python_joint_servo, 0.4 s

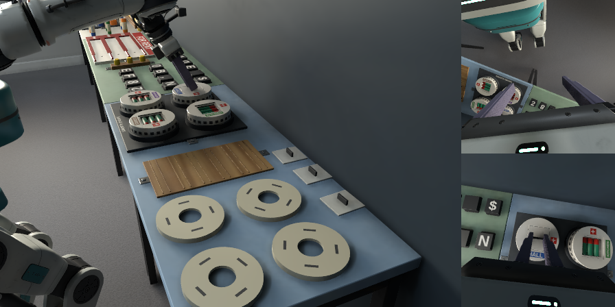R joints 101 26 -112 85 -105 74 94, 610 -192 53, 37 -22 -90, -52 -85 0, 27. L joints 125 30 -86 109 -54 100 -97, 327 89 284, 0 0 -100, 0 100 0, 128. Torso joints 303. Base. Camera -248 -979 483, 69 52 -51, 59 -81 -2
right.servo_j([1.764, 0.455, -1.963, 1.480, -1.827, 1.284, 1.642])
right.gripper.move(0.027)
left.servo_j([2.188, 0.525, -1.501, 1.900, -0.934, 1.737, -1.691])
left.gripper.move(0.128)
torso.move(0.303)
base.move(0.000, 0.000, 0.000)

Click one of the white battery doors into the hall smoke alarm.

right.servo_j([1.764, 0.457, -1.960, 1.479, -1.820, 1.285, 1.634])
right.gripper.move(0.042)
left.servo_j([2.188, 0.524, -1.500, 1.899, -0.934, 1.737, -1.691])
